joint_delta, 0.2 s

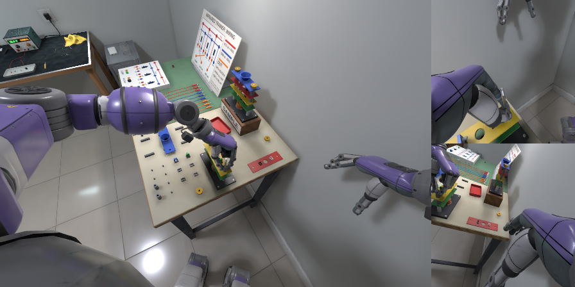R joints 17 93 -31 133 67 -33 28, 329 -249 201, -8 16 -98, 91 42 0, 96, tips 15 -12 123, 21 106 124, 4 106 125, -13 107 122. L joints 72 48 -90 101 104 -42 -22, 349 57 114, -38 -18 -91, -42 91 0, 2, tips 15 -34 124, 16 -57 126, 7 -45 63, -10 -42 56. Torso joints 523. Base. Camera 93 20 606, 56 16 -82, 27 -96 0

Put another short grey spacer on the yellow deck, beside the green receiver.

Rt500500500i500500500r500500500 L500500500500500500500498t501499500i501501500m500500500r500500500 B500500500
